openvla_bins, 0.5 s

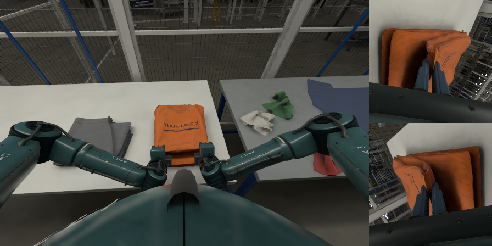R 76 108 620, -6 -22 97, 3 97 23, 7. L -96 119 610, -4 -22 97, -3 -97 -22, 7. Base. Head 0 48. Camera 1420, 0 -67 -74

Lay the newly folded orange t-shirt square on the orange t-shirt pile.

128 137 128 128 128 128 11 128 137 128 128 128 128 17 128 128 128 128 128
